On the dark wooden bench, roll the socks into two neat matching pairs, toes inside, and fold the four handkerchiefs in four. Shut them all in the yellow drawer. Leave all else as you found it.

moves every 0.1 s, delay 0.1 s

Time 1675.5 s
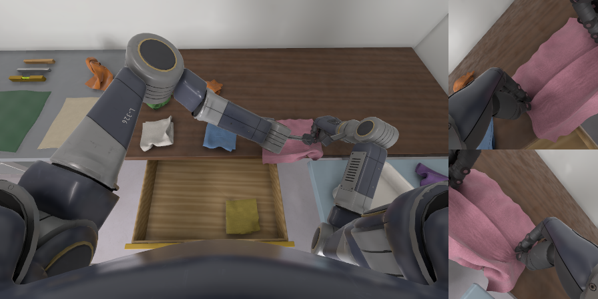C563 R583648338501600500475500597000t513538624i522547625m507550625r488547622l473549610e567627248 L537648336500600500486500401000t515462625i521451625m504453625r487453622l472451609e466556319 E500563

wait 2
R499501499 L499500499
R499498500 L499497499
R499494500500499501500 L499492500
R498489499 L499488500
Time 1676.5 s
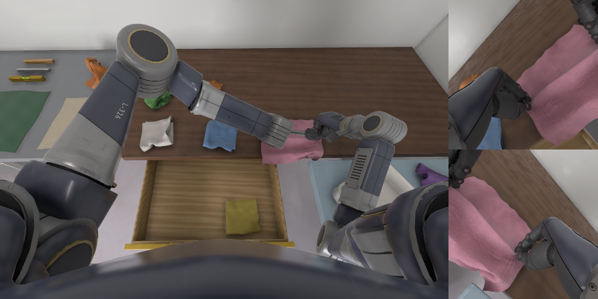C563 R582641338500600500474500597000t513538624i522547625m507550625r488547622l473549610e571626249 L536641337500600500486500401000t514462625i521451625m504453625r487453622l472451609e463552319 E500563

R499491500 L499491500
R499493500 L500493500
hold
hold
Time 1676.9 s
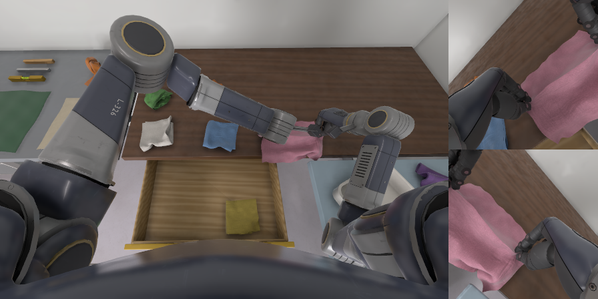C563 R582638338499600500474500597000t513538624i522547625m507550625r488547622l473549610e573625250 L536638337500600500486500401000t514462625i521451625m504453625r487453622l472451609e463550319 E500563

hold
L499500499500501500500
R499499499 L499499499
R499496499 L498496499
R499492499 L499492499
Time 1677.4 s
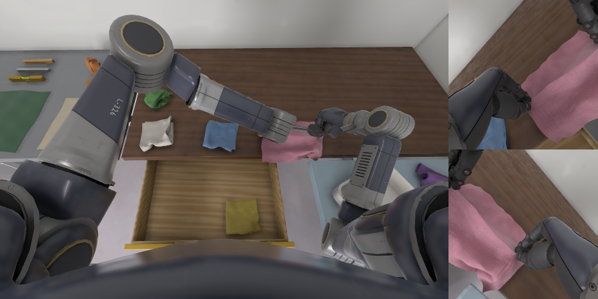C563 R582638338499600500474500597000t513538624i522547625m507550625r488547622l473549610e573625250 L536638337500600500485500401000t514462625i521451625m504453625r487453622l472451609e463550319 E500563

R499489499 L499490499
R499488500500501500500 L499489500
R499486500 L499487500500501500500
R499484500500501500500 L499484500e495489500
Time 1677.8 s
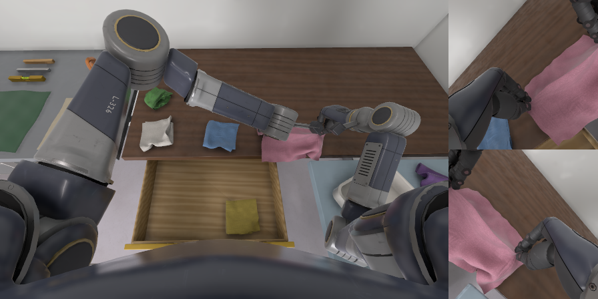C563 R582634338499600500475500597000t513538624i522547625m507550625r488547622l473549610e576624252 L536633337500600500485500401000t514462625i521451625m504453625r487453622l472451609e461547319 E500563

R498482500 L498482501500501500500e497486499
R498480501500501499500 L498481502
R498479502 L498480503500501500500
R498479502500501500500 L497480504
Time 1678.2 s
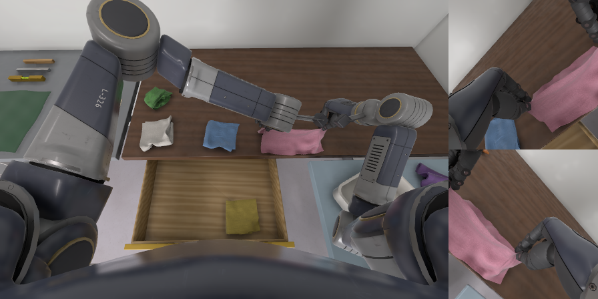C563 R582625339500600500476500597000t513538624i522548625m507550625r488547622l473549610e582621256 L536625338500600500484500401000t514462625i521451625m504453625r487453622l472451609e459541319 E500563

R497480503501501500500 L497481504501501500500
R497481504502501500500 L497481504
R496483505502500500500 L497483505502500500500e497488498
R497485505502500500500 L497485506e497489498
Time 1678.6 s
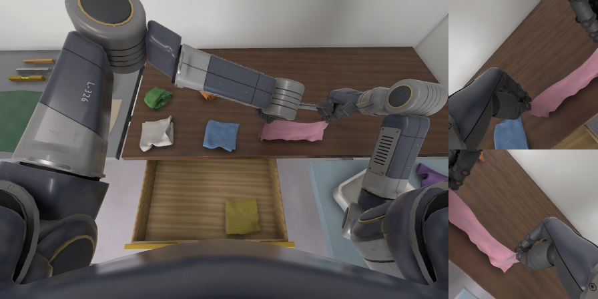C563 R581617341500600501477499597000t513538624i522548625m507550625r488547622l473549610e586618260 L535617340499600501483501402000t514462625i521451625m504453625r487453622l472451609e457537318 E500563

R497487505502500500500 L497488505502500500500
R497489505502500500500e508494505 L497489505
R497491505502500500500 L497491504502500500500
R498493503 L497493503
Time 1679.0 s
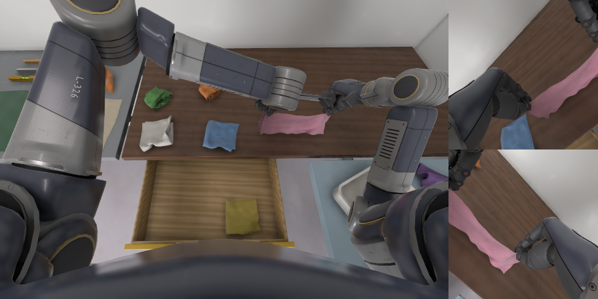C563 R580612344500600504477496597000t513538624i522548625m507550625r488547622l473549610e589616263 L534612343499600504483503402000t514462625i521451625m504453625r487453622l472451609e455534318 E500563

R498496501 L498496501
hold
hold
L499499499
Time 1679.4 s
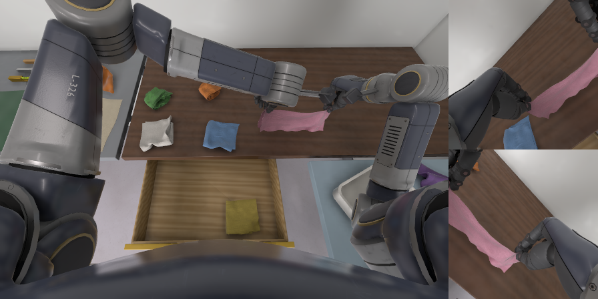C563 R580611345500600505477496597000t513538624i522548625m507550625r488547622l473549610e590615264 L534611344499600504483504402000t514462625i521451625m504453625r487453622l472451609e455534318 E500563

hold
hold
hold
hold
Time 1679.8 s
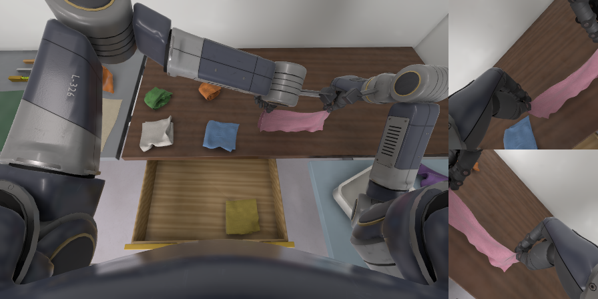C563 R580611345500600505477496597000t513538624i522548625m507550625r488547622l473549610e590615264 L534611344499600504483504402000t514462625i521451625m504453625r487453622l472451609e455534318 E500563

hold
hold
hold
R500499495 L499500495
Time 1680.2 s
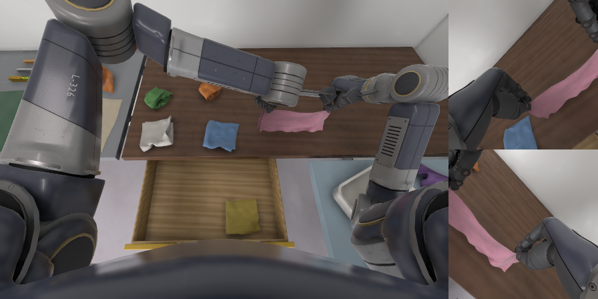C563 R580611345500600505477496597000t513538624i522548625m507550625r488547622l473549610e590615264 L534611344499600504483504402000t514462625i521451625m504453625r487453622l472451609e455534318 E500563

R500500490499500500500 L499500490499501499500
R500501488 L499501488498501499500
R499501488499500500500 L498502488
R499502489498500499500 L499503489498500500500
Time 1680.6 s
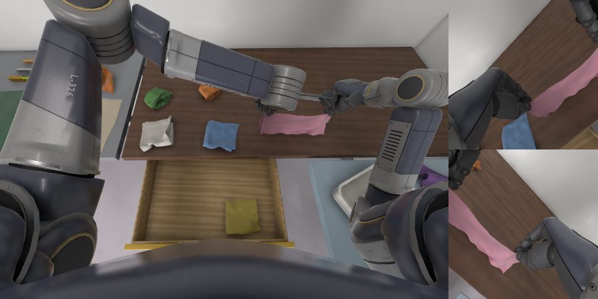C563 R580612340500600503477497597000t513538624i522548625m507550625r488547622l473549610e589617261 L533612340500600503482503402000t514462625i521451625m504453625r487453622l472451609e454534318 E500563

R500504490497500499500 L500503489498501500500
R500504491497500500500 L499504490498501500500
R499505492498500500500 L499505492498501500500
R499507495497500500500 L499507496497500499500
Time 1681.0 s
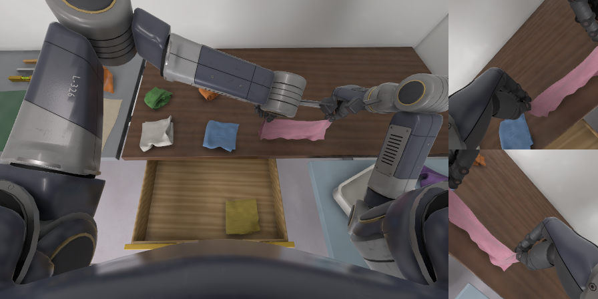C563 R580614336500600499477501597000t513538624i522548625m507550625r488547622l473549610e587618259 L534614336500600500481500402000t514462625i521451625m504453625r487453622l472451609e454535318 E500563

R499509499495500500500 L499509499495500499500e499504501
R499512503494500500500 L499513503494500500500
R499516505494500500500 L499516506494500500500
R499517507494501500500 L498518508494500500500
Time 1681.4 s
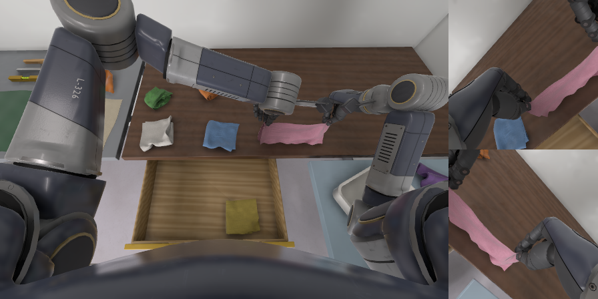C563 R580620337500600491477509597000t513539624i522548625m507550625r488547622l473549610e588618261 L534620337500600491481491402000t514462625i521451625m504453625r487453622l472451609e454539319 E500563

R499517509494500499500 L499517509494500500500
R499515511494500499500 L499515510494500500500
R499513513495500500500 L499513512495500499500
R499512515496500500500 L498512516495500499500
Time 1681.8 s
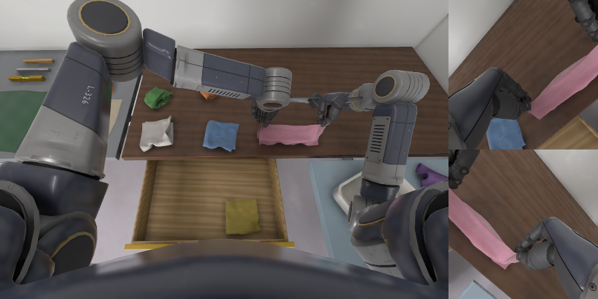C563 R580627342500598482477518596000t513539624i522548625m507550625r488547622l473549610e589616265 L534627342501598482481482403000t514462625i521451625m504453625r487453622l472451609e453546320 E500563

R499511517496500500500 L498512518495500500500e503512501
R499510519495500500500 L499511519495500500500e503510500
R499510520495500500500 L499510520496500500500
R499510520496500500500 L499510519496500500500
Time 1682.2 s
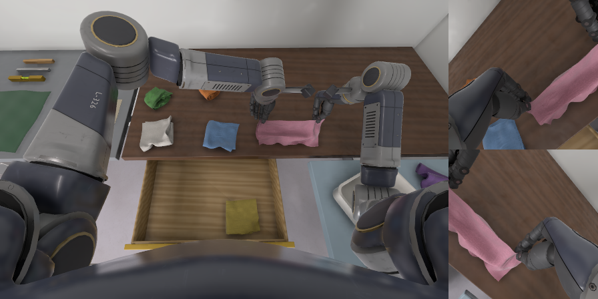C563 R580632350500597474477525594000t513539624i522548625m507550625r488547622l473549610e591612272 L533632350500597474481475405000t514462625i521451625m504453625r487453622l472451609e454551321 E500563

R499510519496500500500 L499510518496500500500
R499510517497500499500e503488516 L499510517496500500500
R499509516498501499500 L499509516497500500500
R499508514498501500500 L499509515497500499500
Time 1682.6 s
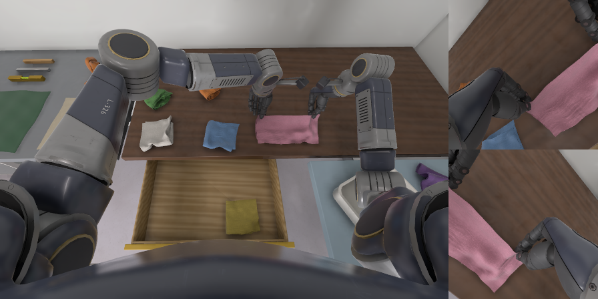C563 R580637358501595469478531592000t513539624i522548625m507550625r488547622l473549610e592607279 L533636358500595468481469407000t514462625i521451625m504453625r487453622l472451609e457557320 E500563

R499508514498500500500 L499508513498500499500
R499507514498500500500 L498507513498500500500
R499506512498500500500 L499506512498500500500
R499505511498500500500 L499506511
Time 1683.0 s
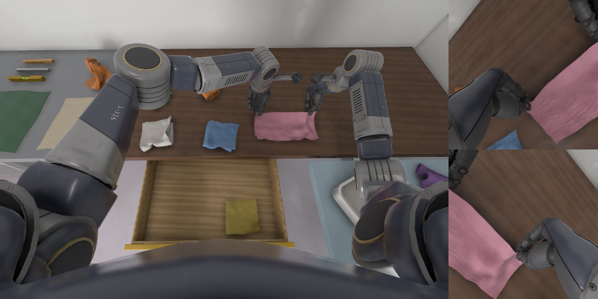C563 R580640364500594465478534591000t513539624i522548625m507550625r488547622l473549610e591604285 L533640364501593464481465408000t514462625i521451625m504453625r487453622l472451609e461562319 E500563

R499505510 L499505510499500500500
R499504508499500499500 L499504509
R499504507 L499504508499500500500
R499503507499500500500 L499504507
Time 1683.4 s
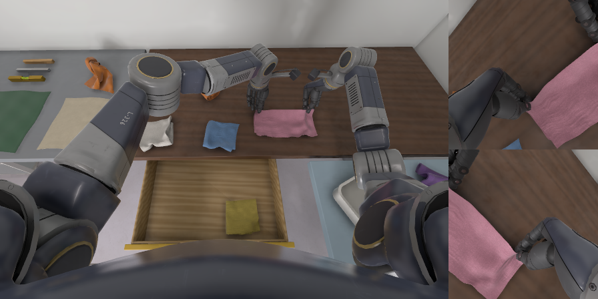C563 R580643369501593463478537590000t513539624i522548625m507550625r488547622l473549610e589601289 L533643369500593463481463409000t514462625i521451625m504453625r487453622l472451609e466565317 E500563

R499503507 L499503506499500500500
R499503506 L499503506
R499502505 L499503504
R499500503 L499501501
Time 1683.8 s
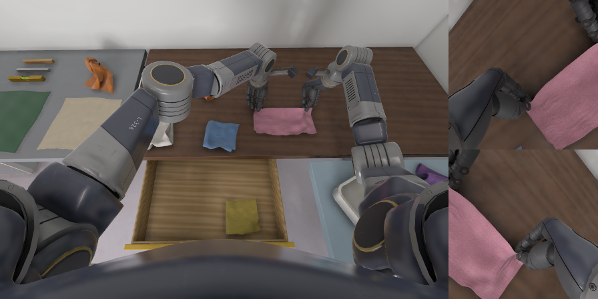C563 R580644372500592462478537590000t513539624i522548625m507550625r488547622l473549610e588599292 L533644372500592461481462409000t514462625i521451625m504453625r487453622l472451609e471568315 E500563

L498499500
hold
hold
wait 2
Rt506535482i497482491m498491495r500502500l499502500 Lt506462480i497520490m501508495r500497500l499498500
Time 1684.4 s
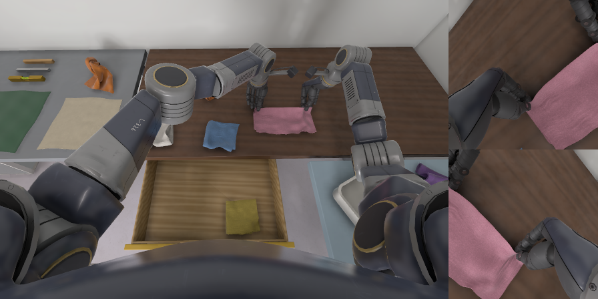C563 R580644372500592462478537590000t513539624i522548625m507550625r488547622l473549610e588599292 L533645372500592462481463409000t514462625i521451625m504453625r487453622l472451609e472568315 E500563

Rt504515493i499500499m498504499r500508500l497511501 Lt503483492i499502498m500493499r499489501l498490501
Rt502489500i500520502m498519501r499526502l498524501 Lt501510499i500480502m499480501r499478502l498478501
Rt502479501i500524501m500522501r499528501l501524500 L499498498t500522500i500476499m499476501r500479500l500477500
Rt502474502i499521500m500518500r500518499 Lt500526501i499478499m500482500r501487499
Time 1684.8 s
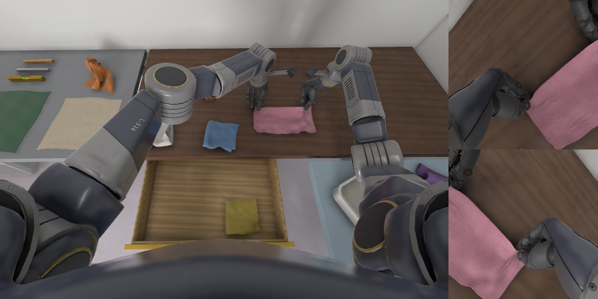C563 R580644372500592462478537590009t515537623i521559626m504562626r487565624l470566611e588599292 L533644372500592462481463409008t515462623i521440627m504440625r486437623l470435611e471568315 E500563

Rt500486500i499512498m500509499r501506498l502507498 Lt500514500i499489498m500489499r501491498l501492499
R499498499i500505499 L498498498t500504500i500497500l501496499
R499498499501500500500 L498498498501500500500m500498500
Rt500501500l500501500 L498498498
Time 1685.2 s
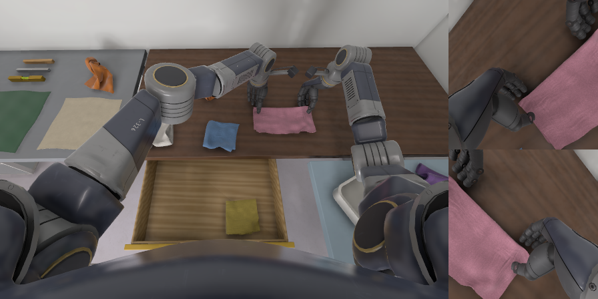C563 R580644372500593462478537590043t515518624i521576625m504575625r488576622l473577609e588599292 L533644372500592462481463409043t515482624i521424625m504425625r488425621l472423609e471567315 E500563

R499498498 L498498498501500500500r500499500
R499498499501500500500i500499500
R499498499 L499498498
L499498498501500500500
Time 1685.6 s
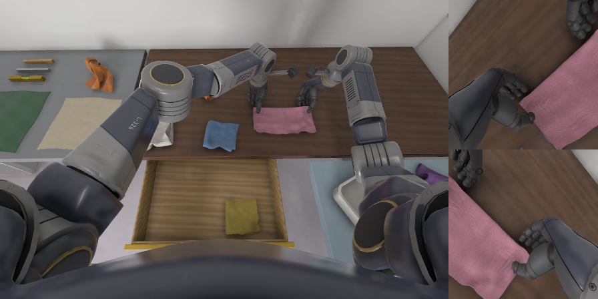C563 R580644372500593463478536591042t515519624i521575625m504576625r488576622l473578609e588600292 L533644372500593463481464409042t515482624i521424625m504425625r488424621l472423609e470567316 E500563

hold
R499499499501500500500
hold
hold
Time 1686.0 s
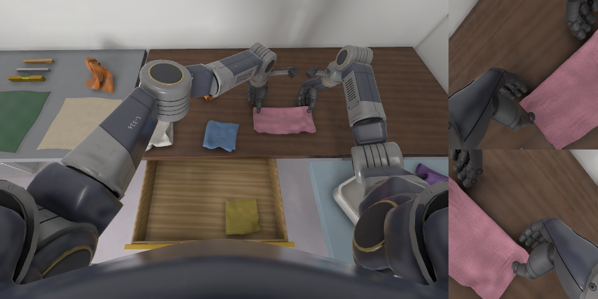C563 R580644372500593464478535591042t515519624i521575625m504576625r488576622l473578609e589600291 L533644372500593464481464409042t515482624i521424625m504425625r488424621l472423609e469567316 E500563

R500498499
hold
L499498498
hold
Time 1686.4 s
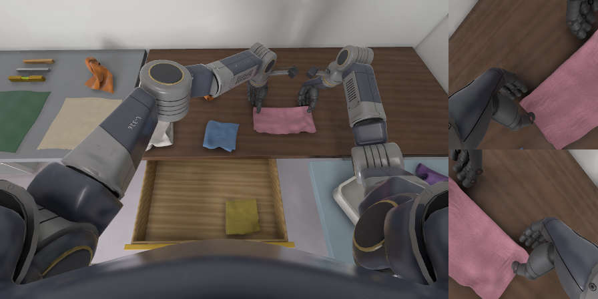C563 R580644372500593464478535591042t515519624i521575625m504576625r488576622l473578609e589600291 L533643372500593464481464409042t515482624i521424625m504425625r488424621l472423609e469567316 E500563

L498499498501500499500
hold
hold
hold
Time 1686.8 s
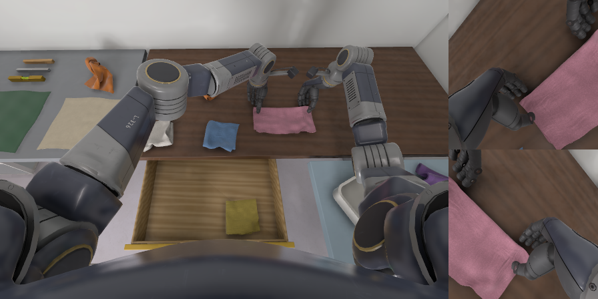C563 R580644372500593464478535591042t515519624i521575625m504576625r488576622l473578609e589600291 L533643372501593464481465408042t515482624i521424625m504425625r488424621l472423609e468567316 E500563

hold
Le502509498
Le501514497
Le502514497
Le503513497
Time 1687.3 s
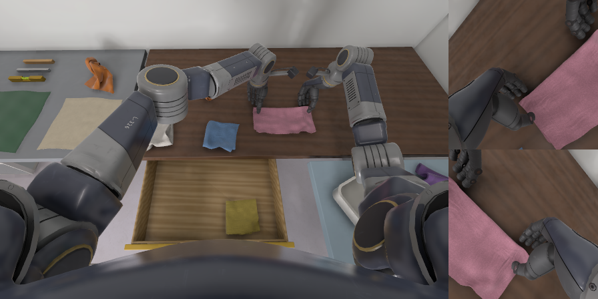C563 R580644372500593464478535591042t515519624i521575625m504576625r488576622l473578609e589600291 L533643372501593464480465408042t515482624i521424625m504425625r488424621l472423609e468571315 E500563

L499499498e503513496
Le504512496
Le506513495
Le506511495
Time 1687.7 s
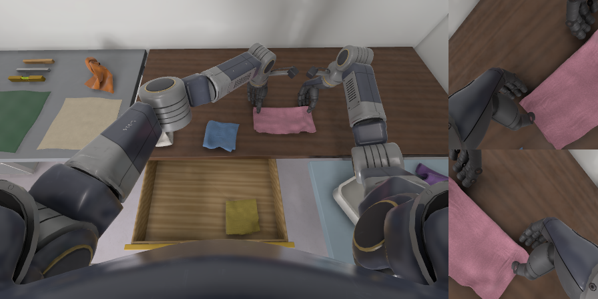C563 R580644372500593464478535591042t515519624i521575625m504576625r488576622l473578609e589600291 L533643372501593464481465408042t515482624i521424625m504425625r488424621l472423609e468576314 E500563

Le507511495
Le507509495
Rr500499500l500498500 Le508510494
R498496499501498499500t500503500i500499500r500498500 L499497498501501501500
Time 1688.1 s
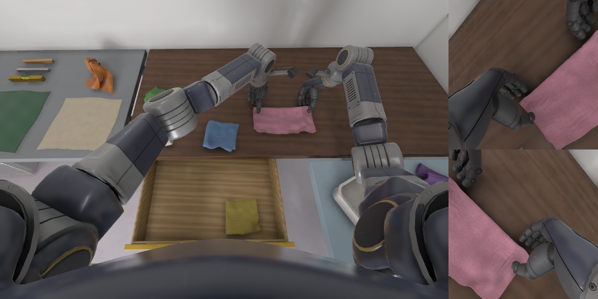C563 R580644372500593464478535591042t515519624i521575625m504576625r488576622l473578609e589600291 L533643372501593464481465408042t515482624i521424625m504425625r488424621l472423609e470581311 E500563

R498491499503496499500t501512498i500494499m500497499 L498493499503501501500
R499487500503495499500t500504500i500498500m500499500 L497489500504502501500
R498487500503495499500t501512498i500493499m500496500 L496488499504503501500
R497486500504495498500t499494501i500502501m500499501 L497488499504503501500
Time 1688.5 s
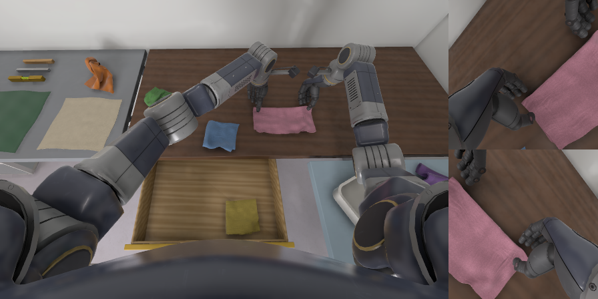C563 R580640373503595467473532591032t516526624i521571625m504574625r488574622l472576609e589599291 L533640372498595468479469407042t515482624i521424625m504425625r488424621l472423609e467582312 E500563

R498486499504495498500 L496488500504503501500
R498488499504494499500m500501500 L496488499505503501500
R497489499504494499500 L495488499505504501500
R496492499504493499500 L495489499505504501500
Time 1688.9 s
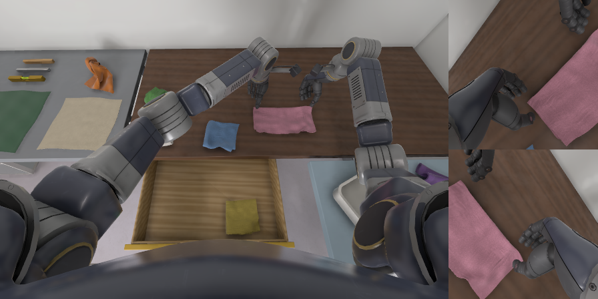C563 R579635373508596474466527590037t515521624i521573626m504573625r488574622l472576609e590600290 L531635373496597475475475407042t515482624i521424625m504425625r488424621l472423609e463583312 E500563

R497495499504492500500 L493490498504504500500
R496498497503491501500 L492490496504505499500
R495499496503490502500e503500498 L490489496504505498500
R493499495502489503500 L489488494504505498500
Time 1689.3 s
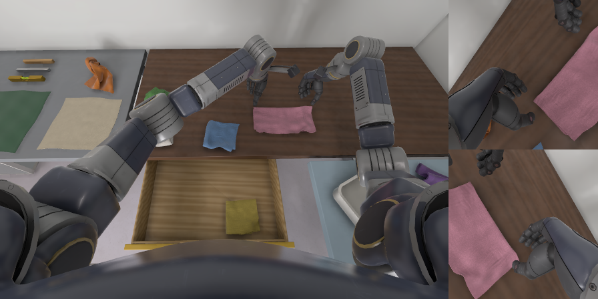C563 R578633373510598480454522586038t515521624i521573626m504573625r488574622l472576609e591600288 L529631372494598482468481407042t515482624i521424625m504425625r488424621l472423609e456586313 E500563

R492499494502488503500 L487489492504506498500
R490500492503488503500 L485489490504506498500
R489499490503487503500 L482489488504506497500
R488499489503486503500 L480488486505507497500
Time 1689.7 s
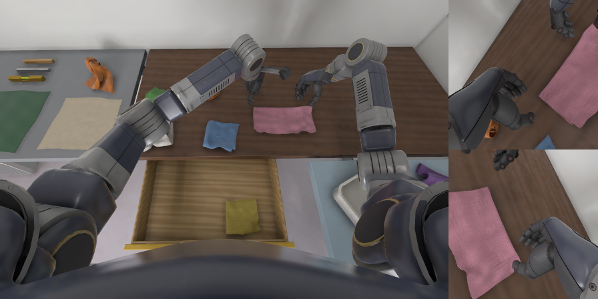C563 R574633371509599486438517577038t515521624i521573626m504573625r488574622l472576609e591602286 L523626369496599489460489409042t515482624i521424625m504425625r488424621l472423609e446591311 E500563

R486499489503486503500 L478489485505508497500
R485499488503485504500 L477490484505508497500
R486499488504485504500 L476490482505508497500
R487499488504485504500 L475491481505508498500
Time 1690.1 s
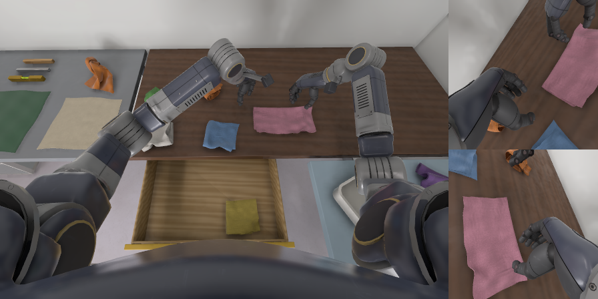C563 R569633366506600493422509562038t515521624i521573626m504573625r488574622l472576609e591605284 L514622363501600498449498414042t515482624i521424625m504425625r488424621l472423609e433597305 E500563

R487499488503484504500 L474492480505508498500
R489499490503484503500 L474493481505508497500
R491500492503484503500 L475495482505508496500
R492500494502487503500 L475497483504508497500e476512476
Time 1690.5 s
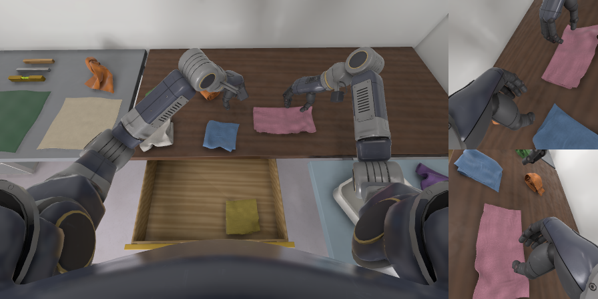C563 R564633362502600499409502541038t515521624i521573626m504573625r488574622l472576609e590606283 L503618355505600506439508421042t515482624i521424625m504425625r488424621l472423609e422605295 E500563

R494500495501491501500 L476497483503507497500
R495501496500494500500 L476497484503507497500
R495502496500494500500 L476498483502507497500
R495503496500494500500 L476498484502506497500
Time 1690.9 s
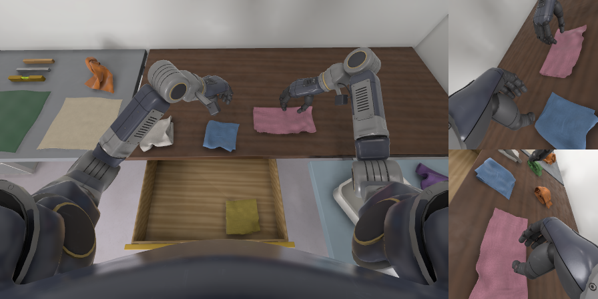C563 R561634361500600501404500529038t515521624i521573626m504573625r488574622l472576609e590606284 L493617349511599511431515429042t515482624i521424625m504425625r488424621l472423609e414610283 E500563

R495504497500495500500 L477498484502506497500
R496504497500495500500 L478498484502507497500
R496504497500495500500 L479498485502506497500
R496504497500495500500e502497502 L480499485502506497500e493506477
